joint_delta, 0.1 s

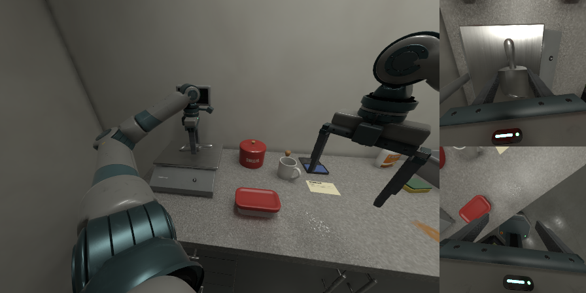R joints 116 3 -87 87 -64 95 -94, 513 102 269, 0 0 -100, 0 -100 0, 128. L joints -14 85 39 103 90 -116 -28, 398 650 153, 0 0 -100, -61 -79 0, 72. Torso joints 689. Camera 110 75 529, 53 68 -51, 79 -61 0

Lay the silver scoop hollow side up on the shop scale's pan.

R500499500499500501500500 L453484544498484499483490
